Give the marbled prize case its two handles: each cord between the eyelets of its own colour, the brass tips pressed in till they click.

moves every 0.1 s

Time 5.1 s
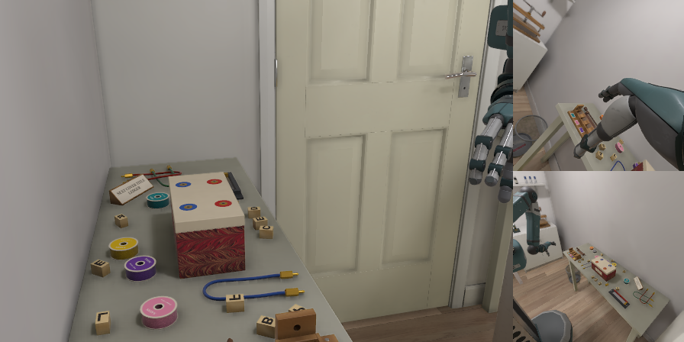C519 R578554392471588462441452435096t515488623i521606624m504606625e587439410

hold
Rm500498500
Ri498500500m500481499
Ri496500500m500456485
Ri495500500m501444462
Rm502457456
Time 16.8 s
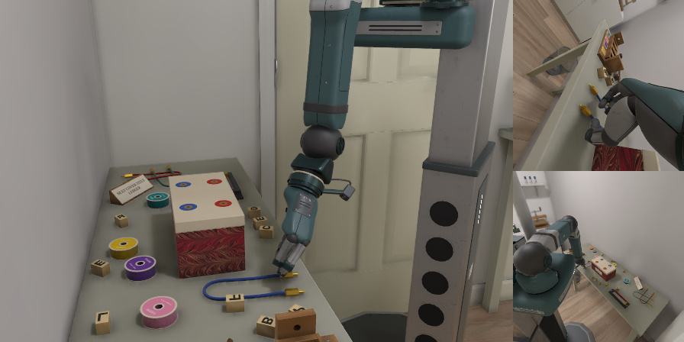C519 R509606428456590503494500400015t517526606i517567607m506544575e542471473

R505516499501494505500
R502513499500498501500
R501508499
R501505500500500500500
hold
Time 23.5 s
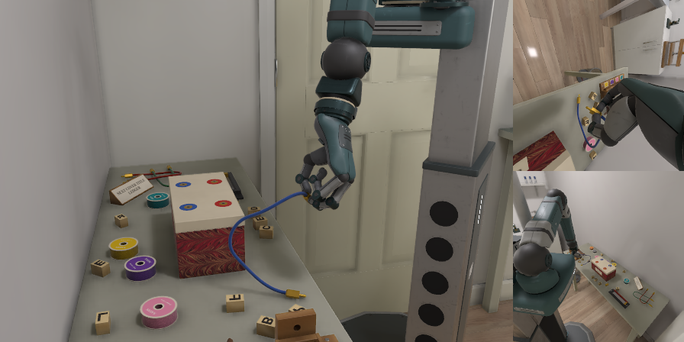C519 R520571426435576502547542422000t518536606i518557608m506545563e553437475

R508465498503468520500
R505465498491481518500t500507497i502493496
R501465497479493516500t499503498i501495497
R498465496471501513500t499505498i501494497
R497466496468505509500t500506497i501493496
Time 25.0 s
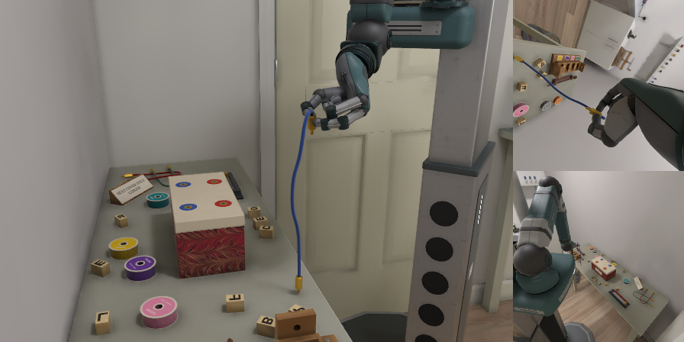C519 R520539422414536463545517412001t518535606i519556608m506545563e558425481

hold
hold
hold
hold
hold
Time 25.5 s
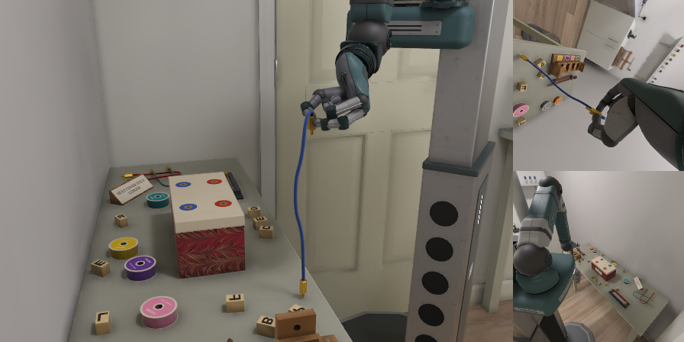C519 R520539422414536463545517412001t518535606i519556608m506545563e558425481

hold
hold
hold
hold
hold
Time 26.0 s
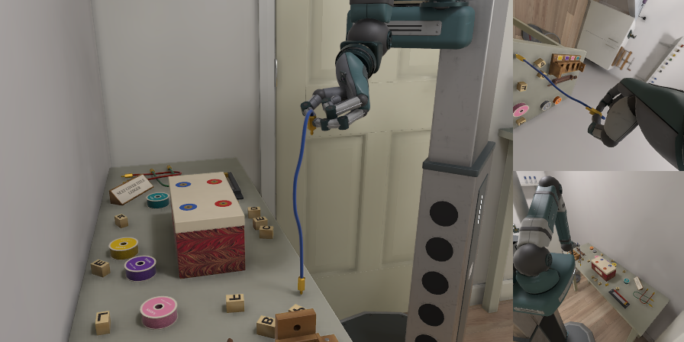C519 R520539422414536463545517412001t518535606i519556608m506545563e558425481

hold
hold
hold
hold
hold
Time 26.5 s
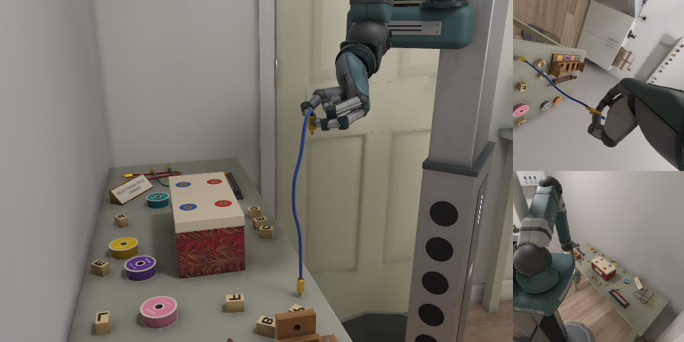C519 R520539422414536463545517412001t518535606i519556608m506545563e558425481

hold
hold
hold
hold
hold
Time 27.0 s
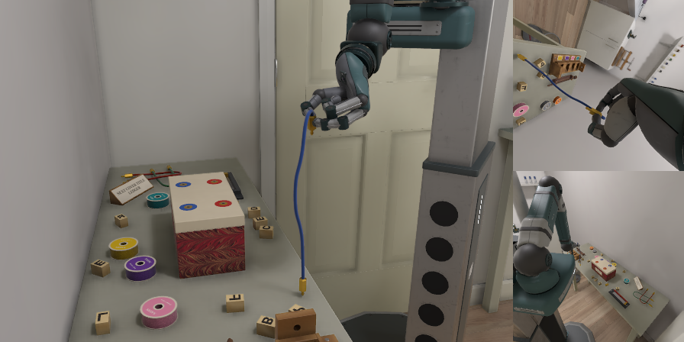C519 R520539422414536463545517412001t518535606i519556608m506545563e558425481

hold
hold
hold
hold
hold
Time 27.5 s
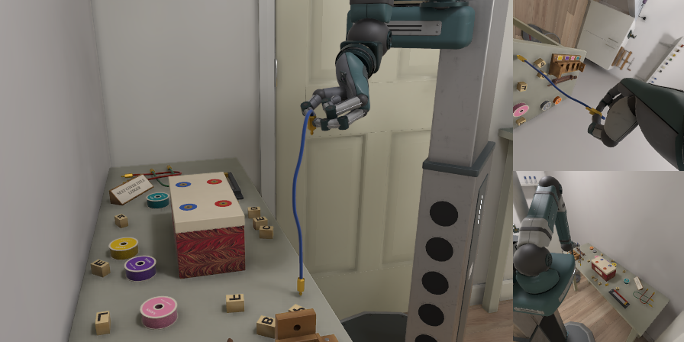C519 R520539422414536463545517412001t518535606i519556608m506545563e558425481

hold
hold
hold
R500495500
R500489501
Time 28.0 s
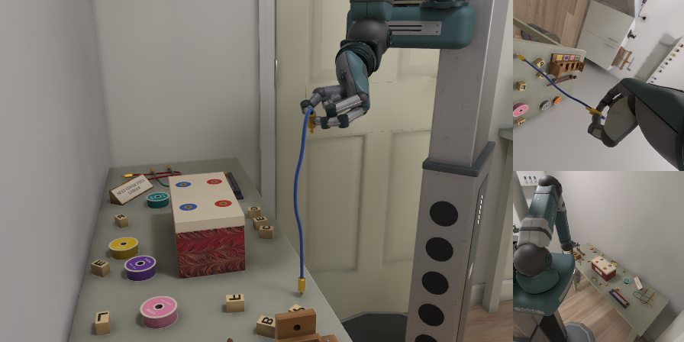C519 R520538422414536463545517412001t518535606i519556608m506545563e559424481

R500480501
R498471502
R494461504500502500500
R490454508500503500500
R484454512500504500500
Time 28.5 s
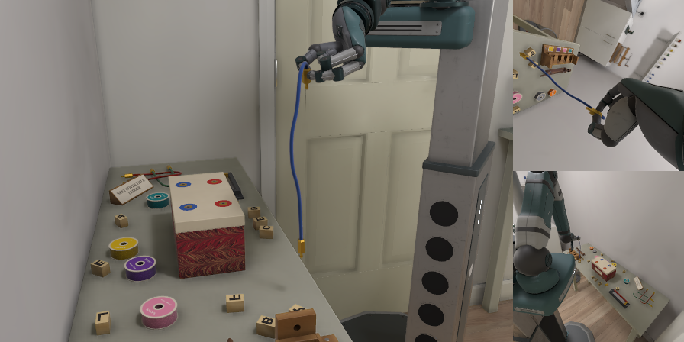C519 R518522423414536465543517411001t518535606i519556608m506545563e563411492

R479459515500505500500
R473468518500507500500
R470477520500508500500
R468487522500508500500
R468494523500508500500
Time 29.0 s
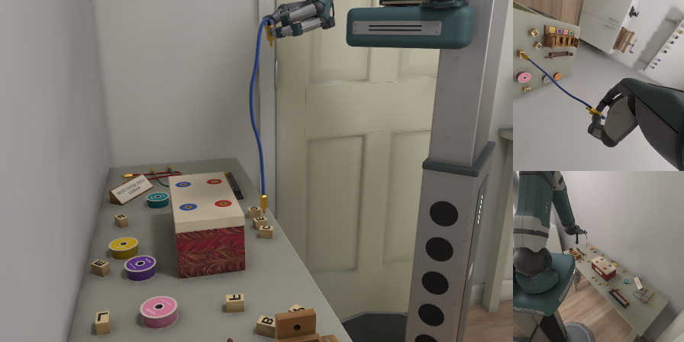C519 R503507434410536477531517406001t518535606i519556608m506545563e564401505

R467498523500508500500
R468500523500508500500
R470500521500508500500
R473500519500507501500
R479502516500505501500
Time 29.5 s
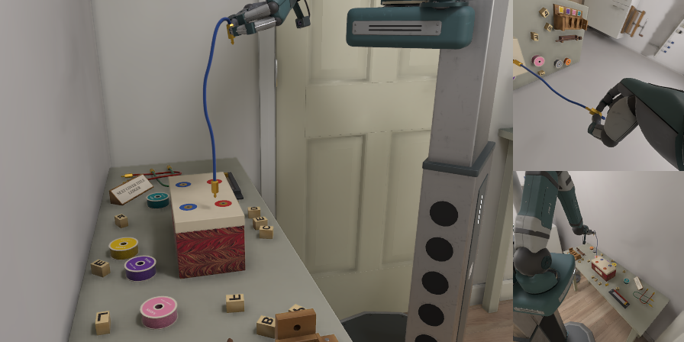C519 R487507445407536488519517403001t518535606i519556608m506545563e558401509

R484505514500504500500
R491513517500504500500
R497522521500504500500t500504499i501495496
R500530530500505500500
R499535537500506500500
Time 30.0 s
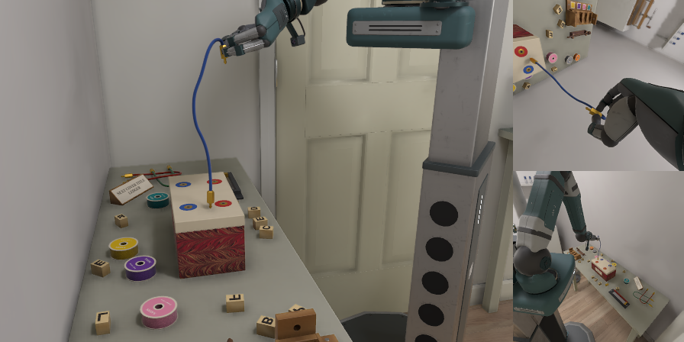C519 R485517457407536495511516402001t518534606i519556607m506545563e552406507

R492540540500508500500
R483543539500509501500
R474546535500509501500
R469548530500509500500t500505498i501495497
R469549520500507500500t500506498i501494497
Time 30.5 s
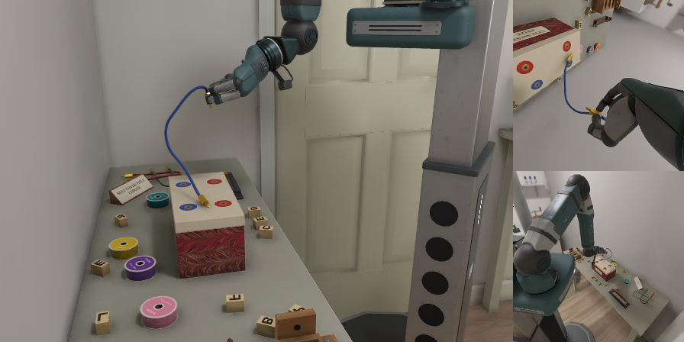C519 R473541475407536510496516401001t518534607i519556607m506545563e533423504

R471550509500505500500t500507497i501493496
R476548496t501508496i502492495
R481543488t501509496i502491494
R488531487501499499500t500510495i502490493
R494519490t500510495
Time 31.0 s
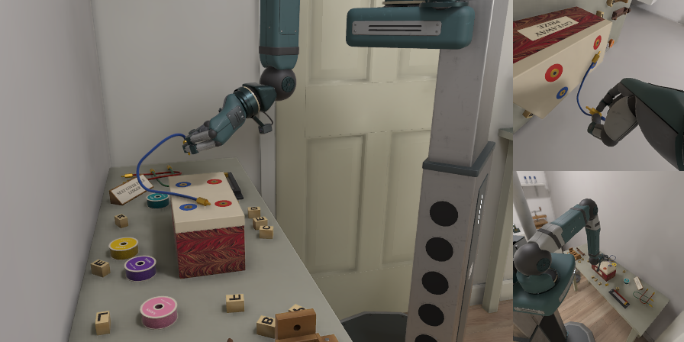C519 R463561473407536512493517402000t518535606i519556607m506545563e522446501

R498508494500499500500
Rt500506497i502493495
Rt499503499i501495497
hold
hold
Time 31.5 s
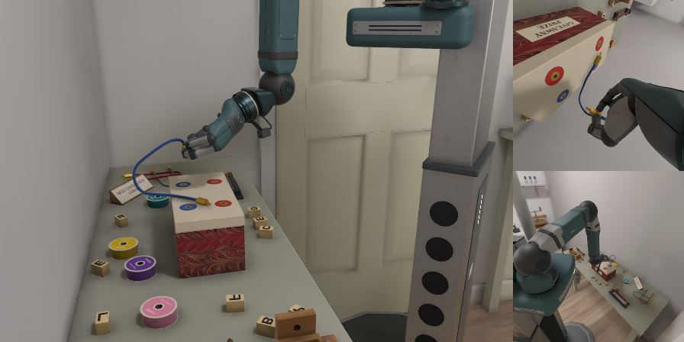C519 R462564471407536512494517402001t518535607i519556607m506545563e521449500

Rt500504498
hold
hold
hold
hold
hold
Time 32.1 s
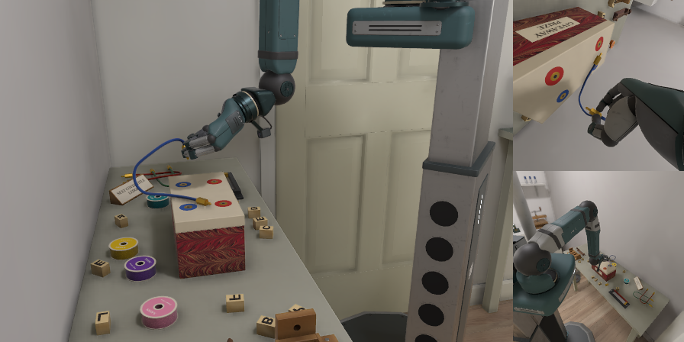C519 R463563471407536512494517402001t518535607i519556607m506545563e521448500

R499504501499501501500
R498510501497501502500
R496518502495502503500
R494523502493502504500
R495524502493502505500
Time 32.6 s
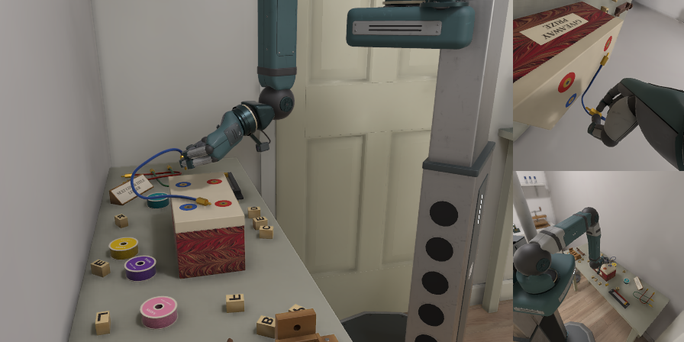C519 R461570472406533512491510401001t518534607i519556607m506545563e519458499

R496521502495502504500
R498515501497501502500
R499510500
R500506500499500501500
R500505500
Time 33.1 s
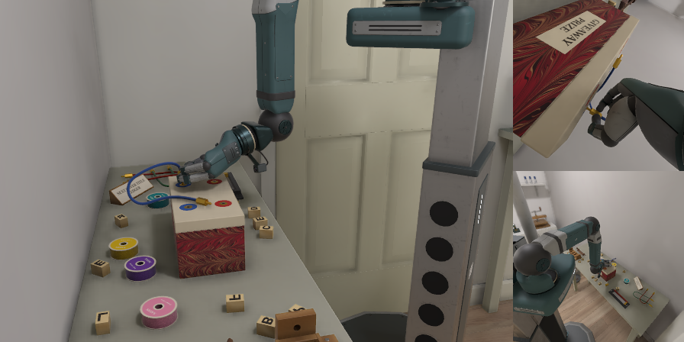C519 R459577473405530512489504401001t517534606i519556607m506545563e518469499

Rt501506498
Rt501507497i501494496
Rt502508497i501493496
Rt502509496i502492495
Rt503510495i502491494
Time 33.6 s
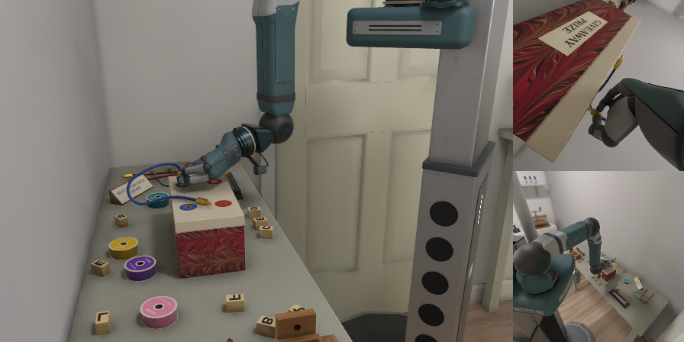C519 R459578473405529512489503401001t516535606i519556607m506545563e518469499

R501502501t503514493i503487492
R501504501t503516492i503486491
R502506501501499501500t503517491
R502507501501499502500i503485490
R502508501
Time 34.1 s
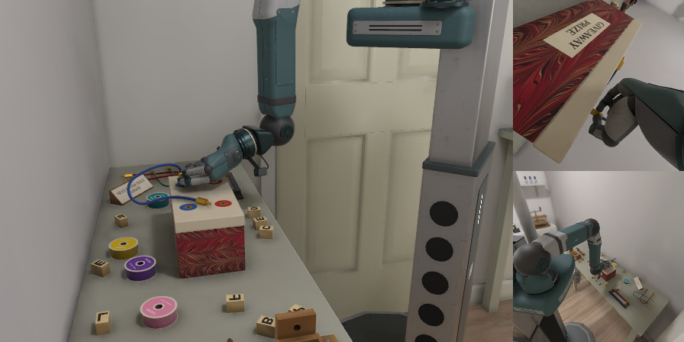C519 R460579473405528511489504401000t516535606i519556607m506545563e518471499

R502509501501500502500
R502510502
R503511502501500501500
R503510502501500501500
hold
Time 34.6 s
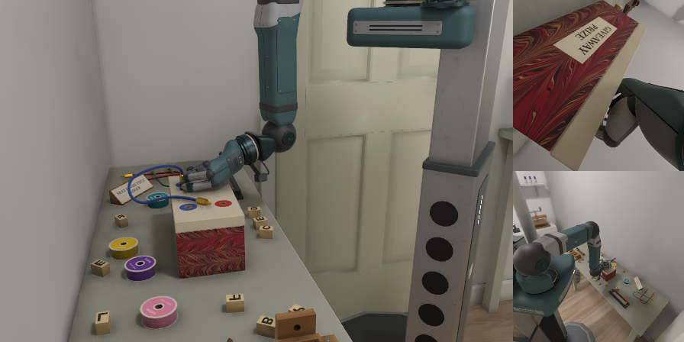C519 R460581473404524511490504401000t513536606i519557608m506545563e518475499

R502506501
hold
hold
R501502501
R500498501
hold
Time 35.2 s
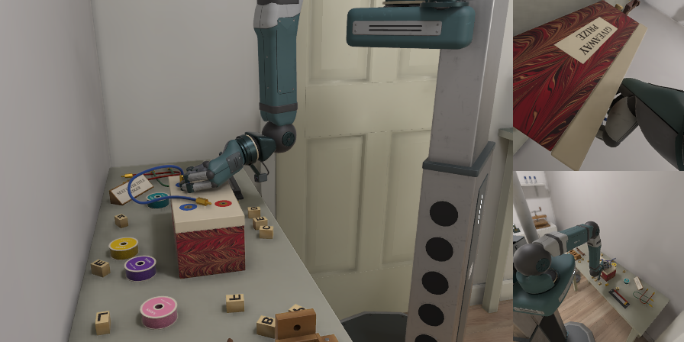C519 R460581473404525511490504401000t514536606i519557608m506545563e518474499

hold
hold
Rt503509495i501491495
R501500500t500501500i500499500
Rt500498500i500502500
Rt500496500i500504500
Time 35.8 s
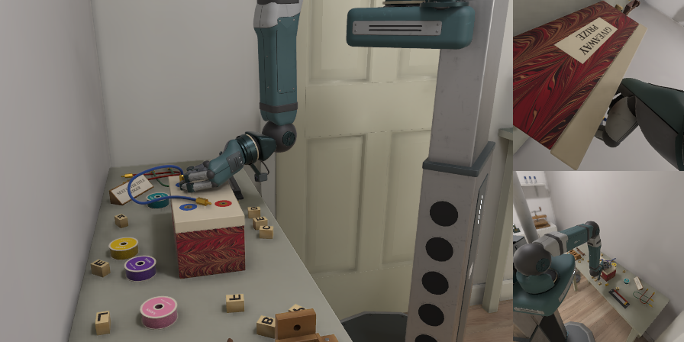C519 R460581473404524511490504401001t514535606i519557608m506545563e518474499

R502499500500500500500t500490500i499510500m500499502
R506497499500499500500t501491500i498512499m500499506
R514492498500498500500t502494500i498509499m500498507
R520489498500497500500t503499500i499503499m500499507
R519489499t502500500i500499500m500500506
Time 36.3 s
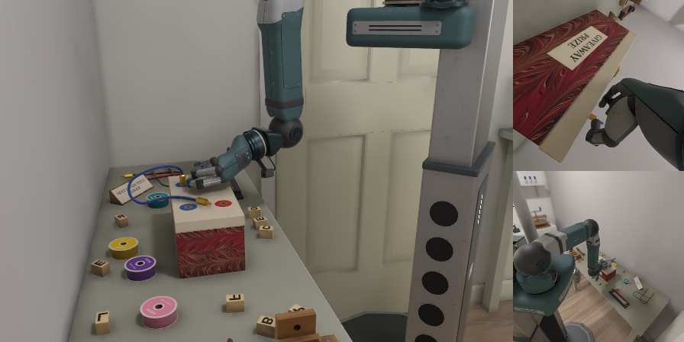C519 R465578472403524508492504400015t516526606i517569607m506543570e519471497

R514493499500498500500
R507496499
R503499500
Rm500500501
hold
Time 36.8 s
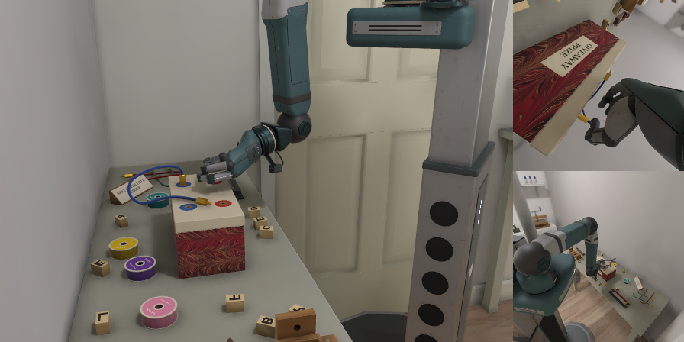C519 R469576472403525507494504400014t517526606i518568607m506543574e520469496

hold
R499499498498501496500
R498498494496502491500
R497496488493504483500
R496495483490506475500
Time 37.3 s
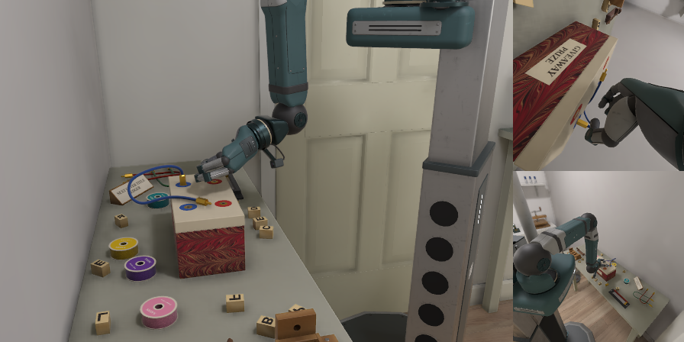C519 R469576468410542508491498400014t517526606i518568607m506543574e520464496

R494494478487510467500
R494493475486515462500
R494492473486519461500
R495493474488521463500
R495495476491521467500
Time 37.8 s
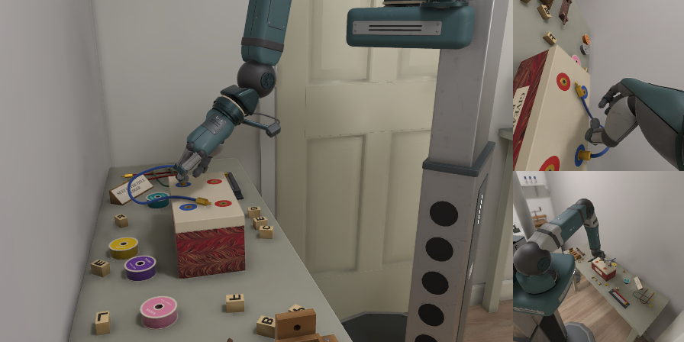C519 R467574456457590512456491411014t517526606i518568607m506543574e525447496

R496496480494519473500
R498497486496514481500
R499498491498510488500
R500499495
hold
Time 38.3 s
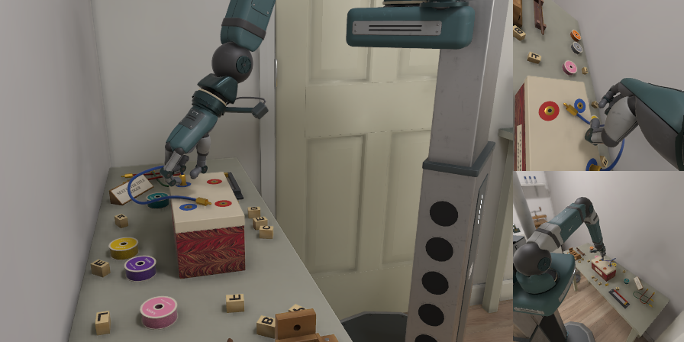C519 R467573450484598513439500421014t517526606i518568607m506543574e526445495

R501500500500500500500
hold
R501500500t501502500i500499500
R505503498500499500500t500503499i500497499m500500499
R510506496500498500500t501503500i500497500m500501500
R514512495500498500500t500503499i500497499m500500499
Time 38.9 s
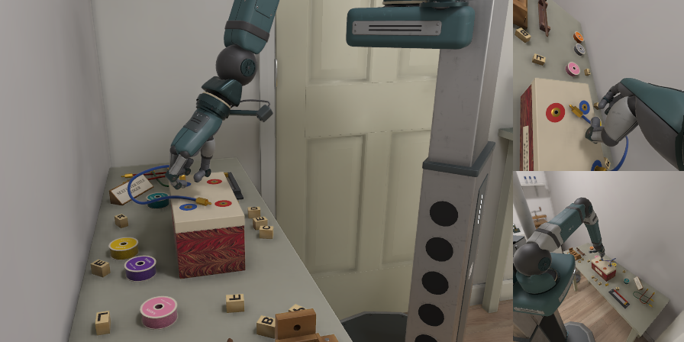C519 R470575449484598513440500420011t517529606i518565607m506544574e526446495

R515516495500498500500t500501501i500499501m500500501
R510518496500498500500t500502499i500497499m500500499
R505517498t500498501i500501501m500500501
R502513499t500499500i500500501
R500507500t500499501i500501501m500500501
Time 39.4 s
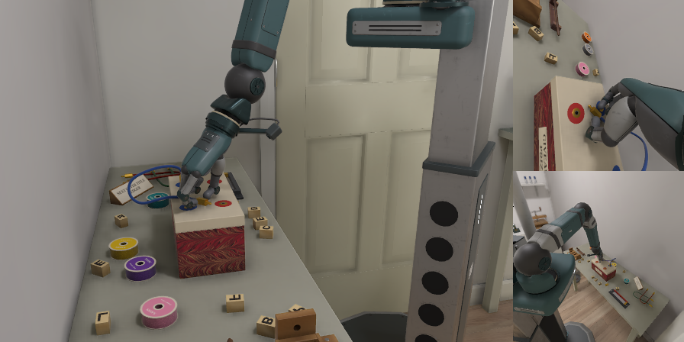C519 R473583448484598512442501419010t517529606i518565608m506543574e526452492

R500503500
hold
hold
R500500500t500505500i500495500
R500499500498502499500
R500499500494510496500
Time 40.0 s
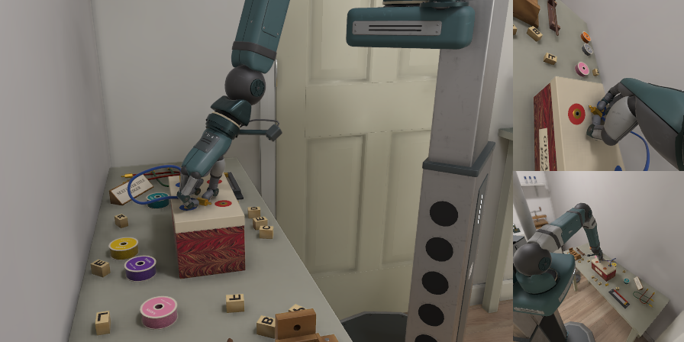C519 R473584448485598511439499420004t517533607i518561608m506543574e526452492

R499499501489518493500t500500499i500499499
R499500502484525490500t501504498i501496498m500500498
R499500503481529488500t501508496i501492496m500500497
R499501504480530487500t501509496i502492496m500500497
R499501503480529487500m500500497
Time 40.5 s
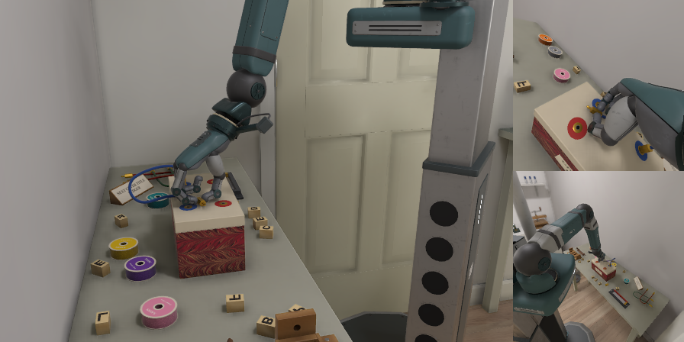C519 R473584448504598482409496459000t518536605i519559607m506543571e524453493

R500501502484524490500t500505497i501493497m500500497
R501501502488517493500t500504499i501494498m500500497
R501501502494509496500t499503499i500495498m500500497
Rt500502499i501497498m500500497
Rt500501499i500498499m500500497
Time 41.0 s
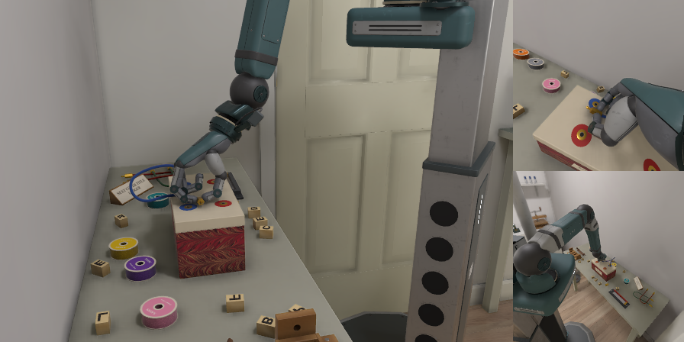C519 R474583447507594466402500479000t518536605i519558607m506543567e524453494

hold
R500501500500500500500m500501499
Rt500504498i501495498m500501500
Rt500508496i501492496m500501500
Rm500501499
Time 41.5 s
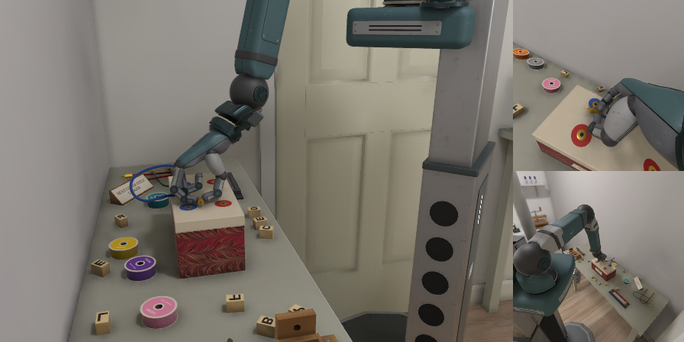C519 R473584447507594466402500479000t518536605i519558607m506544565e524454494

Rt500509496i501492496m500501498
hold
R500500500
R500497500i502491496m500500499
R500493500501499501500
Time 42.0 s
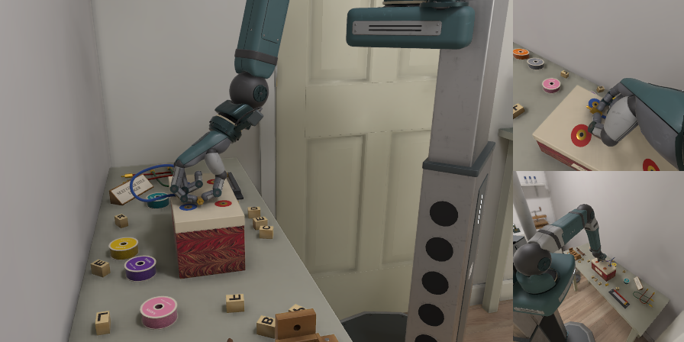C519 R474583447507594467402500479000t518536605i519558607m506545563e524453494

R500486499502495504500
R499482499505490507500
R498483498509483513500
R498486496513477518500
R498489495517472523500
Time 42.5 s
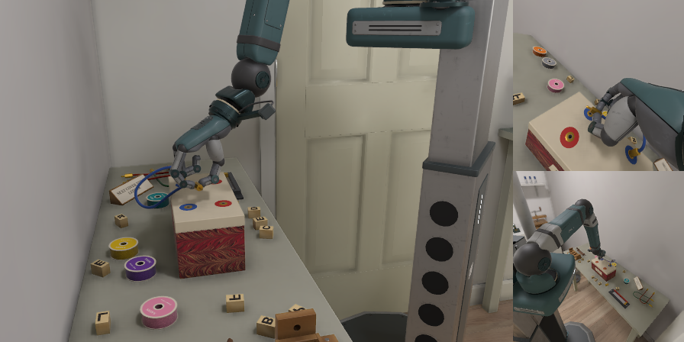C519 R472575447493598482414485451000t518536605i519558608m506545563e525447495

R498490494519469527500
R498491495521468530500
R498491496522469531500
R499492495522470532500
R499493495522472532500
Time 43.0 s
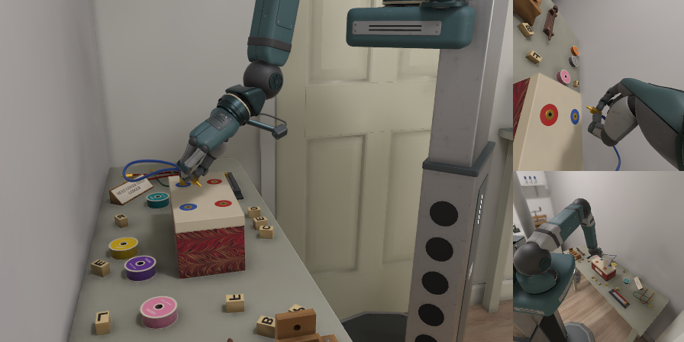C519 R469570445445583502467480408000t518536605i519558608m506545563e528447492

R499494497523474533500
R498493497523476533500
R499494497521479530500
R499496498518484526500
R499497499513489519500
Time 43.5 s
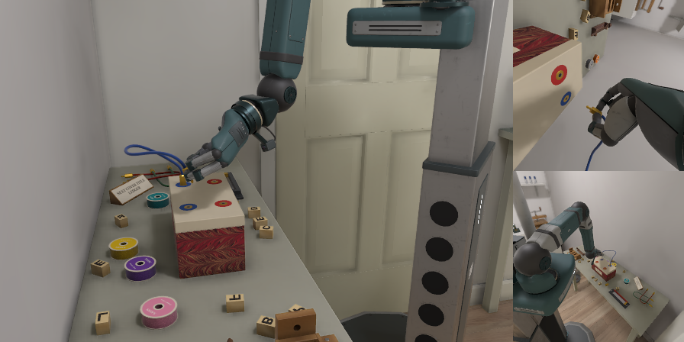C519 R467566443410543498507510401000t518536605i519558608m506545563e529451489

R499498500509493512500
R499499500504497506500
R500499500501499502500
R500500500t500508497i501491494
hold
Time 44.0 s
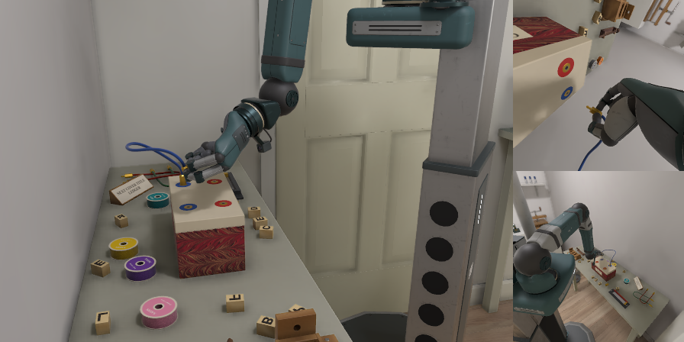C519 R467565443407536497510516402000t518536606i519558608m506545563e529452488

hold
hold
hold
hold
hold
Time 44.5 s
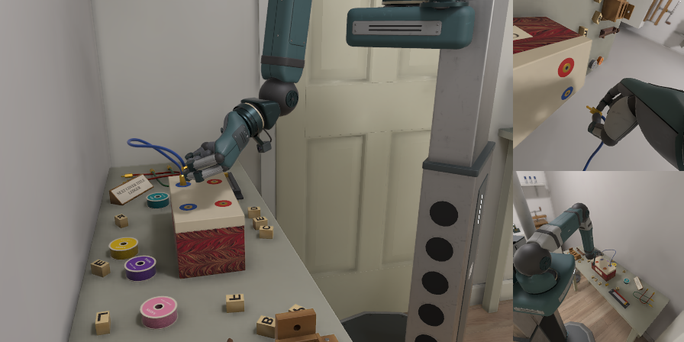C519 R467565443407536497510516402000t518536606i518558607m506545563e529452488

hold
hold
hold
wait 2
R500503500499500501500
R500509501497500502500
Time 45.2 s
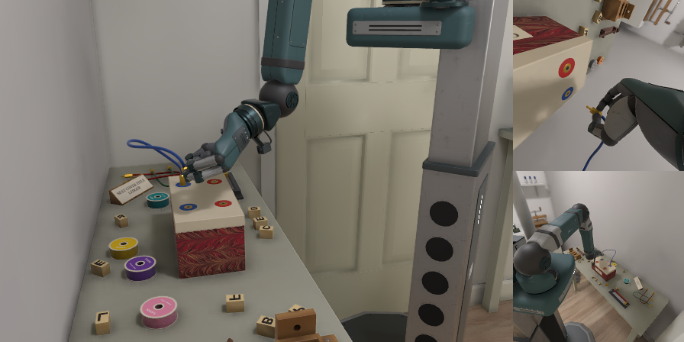C519 R467566443407535496510515402000t518536606i518558607m506545563e529453488

R500517501495501503500
R499522501493501503500
R499522501493501503500
R500518501495501503500
R501513501497500502500
